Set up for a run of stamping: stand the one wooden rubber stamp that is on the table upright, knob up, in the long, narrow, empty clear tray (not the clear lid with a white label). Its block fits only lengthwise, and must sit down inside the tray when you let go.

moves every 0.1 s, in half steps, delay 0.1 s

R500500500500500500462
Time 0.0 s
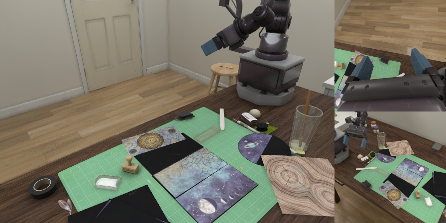C531 R535557457430557543552499585094e595474479

R492506489499496497500
R479516472497488494500
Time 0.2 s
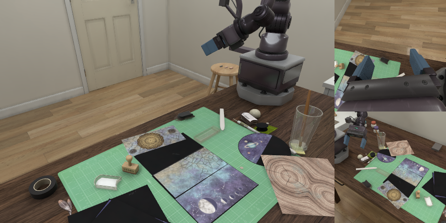C531 R535558457430558543552499586077e595474479

R465526456495478493500
R454534443494472490500
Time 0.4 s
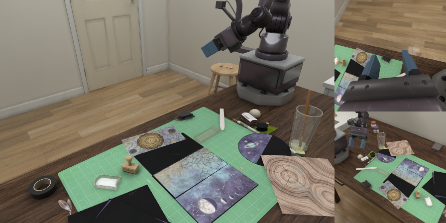C531 R533559454430560539548499588056e594474478

R447538434494470485500
R446540429494468485500
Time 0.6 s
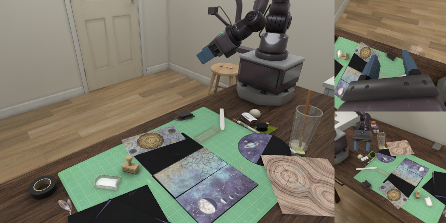C531 R526564446429564529536499593056e591476474

R445540426495466488500
R444540423497464489500
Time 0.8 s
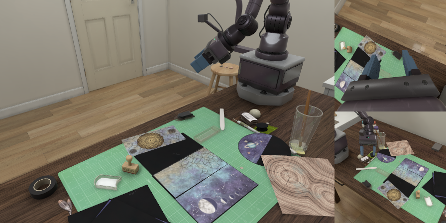C531 R520569438429568519525499597056e586479470

R442540422499464490500
R442540422498464492500
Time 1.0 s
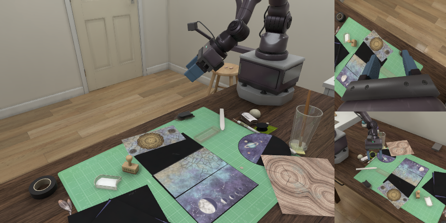C531 R514573430431571509511499599056e581482466

R442540422497464496500
R442540422498464499500
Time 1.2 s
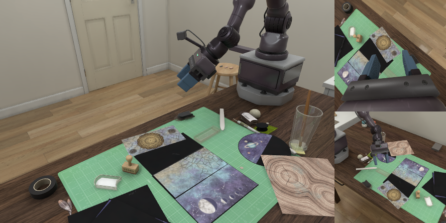C531 R507578421432573499498499600056e576487463

R442540422500464500500
R442540422498464504500
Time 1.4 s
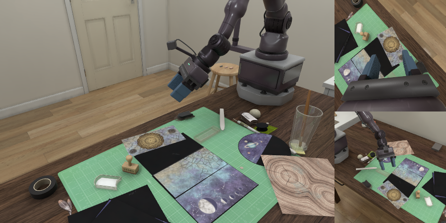C531 R501582413433574490484499599056e571493459

R443540425496464507500
R446538429495464509500
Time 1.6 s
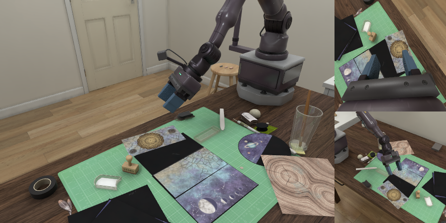C531 R496586406434573483475499597056e565500456

R446538432495466509500
R449538435494466511500
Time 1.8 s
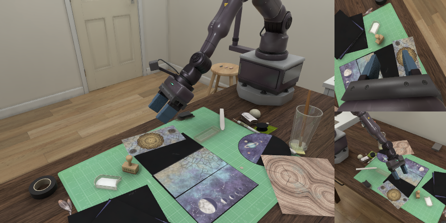C531 R488591397435570471459500591056e561507453

R452536437493466512500
R455536441491468513500
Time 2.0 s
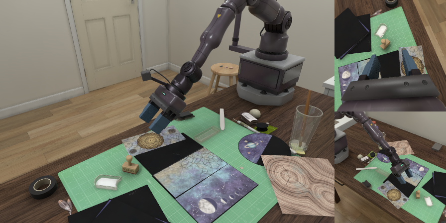C531 R483596390437567461447500585056e557515451

R461532451491476511500
R466528463492490510500e488574489
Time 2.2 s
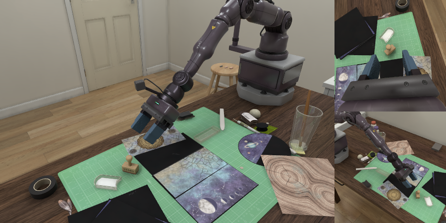C531 R478600384439563452438500579056e554524450

R478518474494496506500e502554483
R492506486496498503500
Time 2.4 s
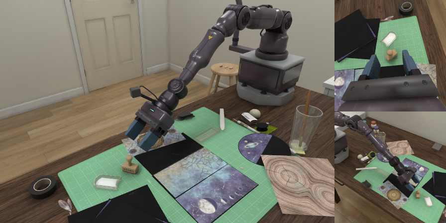C531 R475603381438560449436499577056e553532449

hold
hold
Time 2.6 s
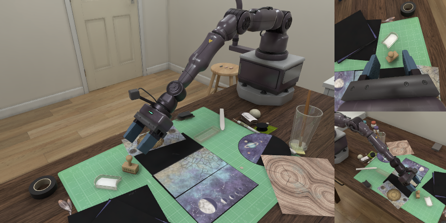C531 R475603380438559448436500577056e553535448

R497502496
R491514491497500505500e489530508
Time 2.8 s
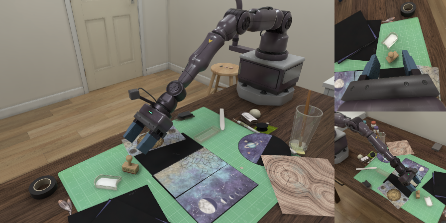C531 R475603380438559448436500577056e553535448

R484528484493498508500
R477532487492500507500
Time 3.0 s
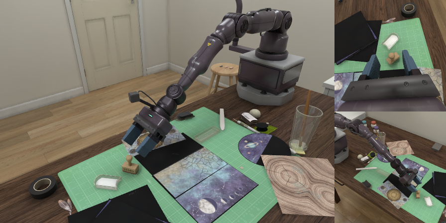C531 R473605378437557447436500576056e552538448

R478530490493500508483e510574490
R481524494494500506500e524568481
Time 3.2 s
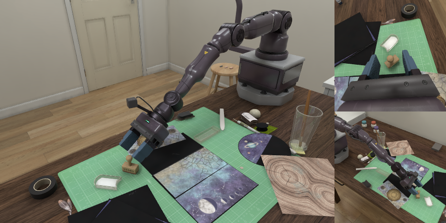C531 R471609377435553446436500577056e550546450

R492514489495498504479e526558482
R498506487e516542491
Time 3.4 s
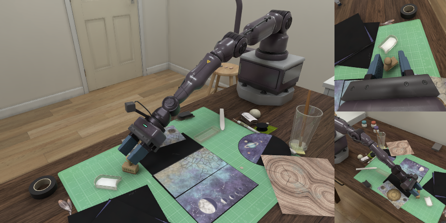C531 R469611377434551444435500576032e553553447

R500504491e508528498
R499502497500500500500
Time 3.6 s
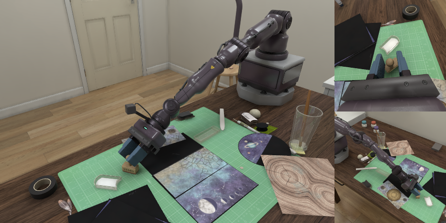C531 R469612375435550443435500576031e555558446

hold
hold
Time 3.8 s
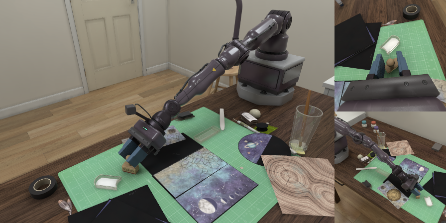C531 R469612375435550443434500576031e555560446

R499500502500500500468
hold
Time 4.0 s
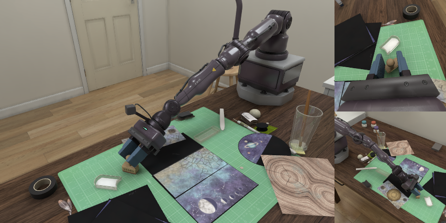C531 R469612375435550443434500576031e555560446

hold
hold
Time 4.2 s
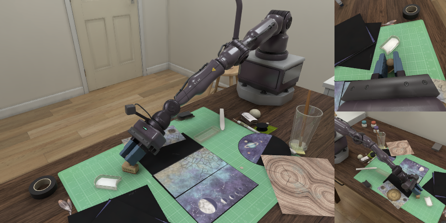C531 R469612375435550443434500576017e555560446

hold
hold
R500492504503496499500e489474503
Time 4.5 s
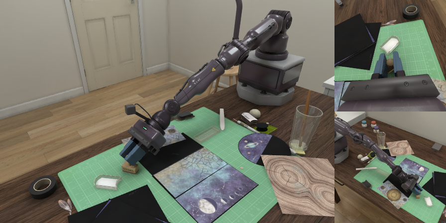C531 R469612375435550443434500576017e555560446

R505484503504490497500e482450508
R512478502505486496500e481440510
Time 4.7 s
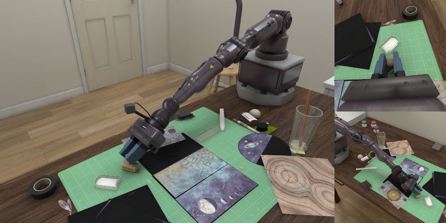C531 R469611376435551443434500575017e554558447

R521476507505482496500e483430511
R526474510505478496500e491428509
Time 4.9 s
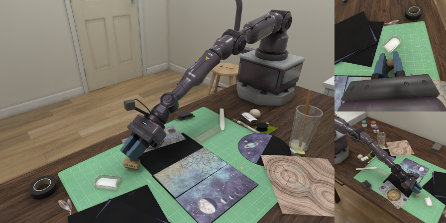C531 R471608376440554440429500570017e552551448

R528474515505478496500
R540472527507474495500
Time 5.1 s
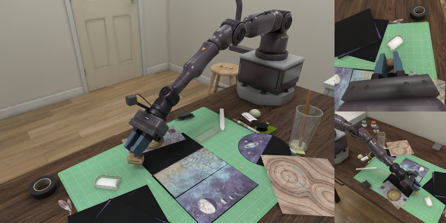C531 R474605377447555436423500564017e551543449

R559470537507468495500
R575474546506464497500
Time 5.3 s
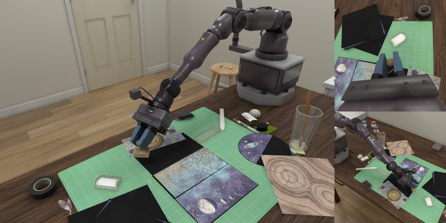C531 R479602380455558432417500556017e551535450

R583480553503464499500
R587486557500464500500
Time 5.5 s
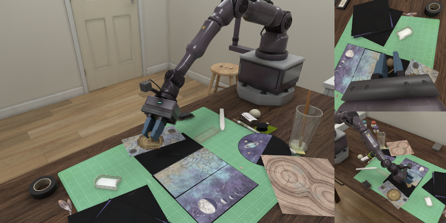C531 R488599386465559428410500544017e551524453

R590492557500464500500
R592500557497464501500e502456533
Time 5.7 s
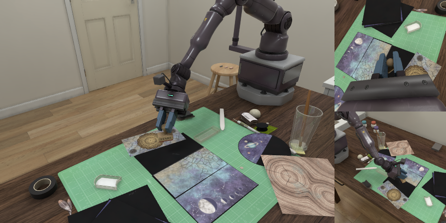C531 R497598392474559423405500532017e552515457

R591506559493464501500
R587512557491464500500
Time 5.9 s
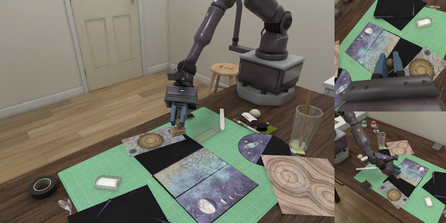C531 R507597398484557420402499519017e553510460

R585518554491462500500
R578524550493464501500
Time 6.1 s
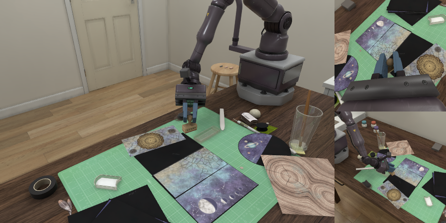C531 R517599405495554416400500506017e553507463

R569528545494466499500
R553530536495474497500
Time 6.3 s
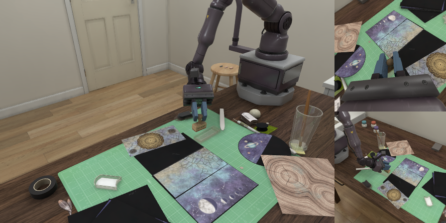C531 R523600409503552415400499496017e551507465

R536528527498484499500
R520516513500492500500
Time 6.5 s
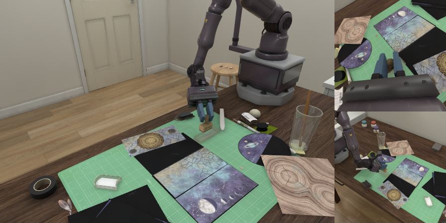C531 R530604413514550414401500484017e550510466

R507506504
hold
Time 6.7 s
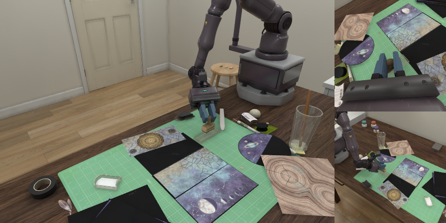C531 R532606414516550415402500482017e549511466

hold
R497506501
R497512501
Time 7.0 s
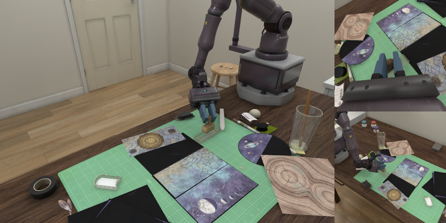C531 R532606414516550415402500482017e549511466

R499516502
R500518500
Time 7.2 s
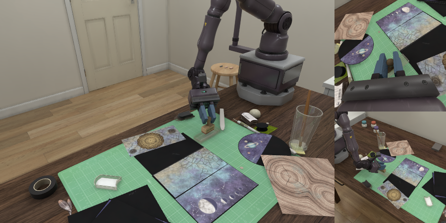C531 R532607415516550415402500482017e548512466

R500516500
R500514500
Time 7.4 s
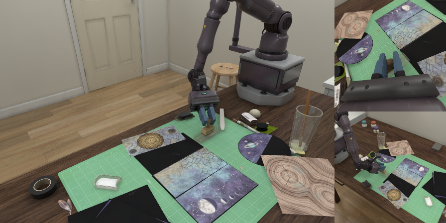C531 R532609415516550415402500482017e548514466

R500510500
R500506500
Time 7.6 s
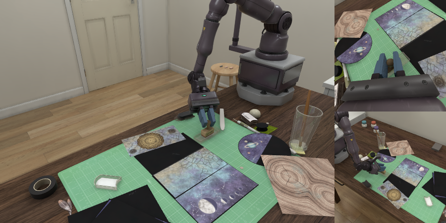C531 R532611415516550415402500482017e547515465

hold
hold
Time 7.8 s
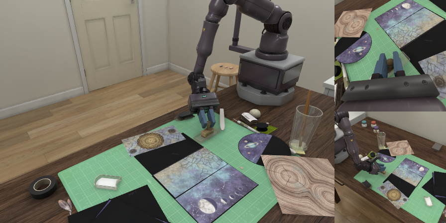C531 R532611415516550415402499482017e547515465

R500500500500500500500
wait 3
R500500500500500500514
hold
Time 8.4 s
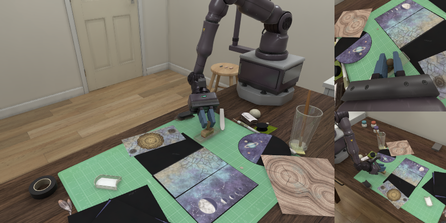C531 R532611415516550415402499482017e547515465

hold
hold
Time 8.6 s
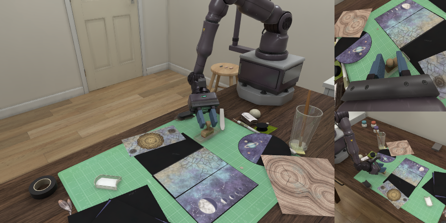C531 R532611415516550415402499482031e547515465

R500492504
R497474514501500498500
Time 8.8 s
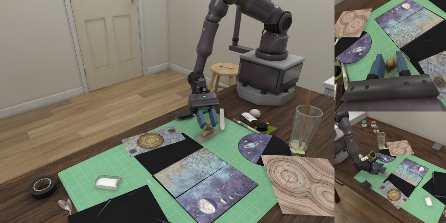C531 R532611415516550415402499482031e547515465

R494452527503500499540
R493428537502500501540
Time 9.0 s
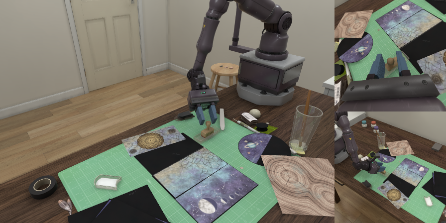C531 R531607417516550415402500482031e547513466

R494418540500500500540
R494428536498500499536
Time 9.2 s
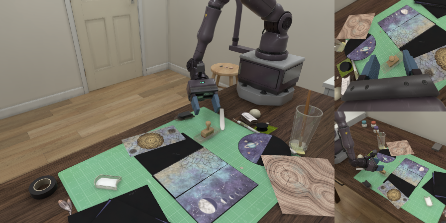C531 R531598421515551415402500482069e550506469

R495448525
R498476512
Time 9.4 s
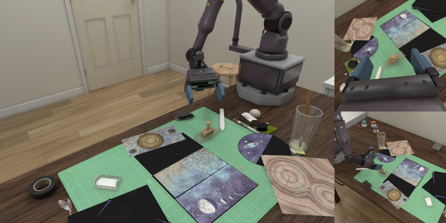C531 R530591425515550415402500482094e554499473

hold
hold
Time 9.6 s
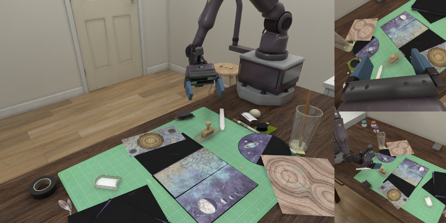C531 R530589426516550415402500482094e555497474

hold
hold
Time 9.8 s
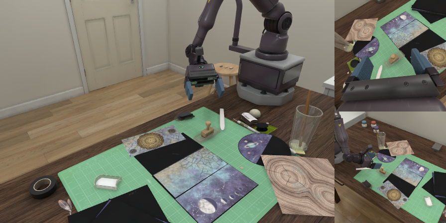C531 R530589426516550415402500482094e555497474

hold
hold
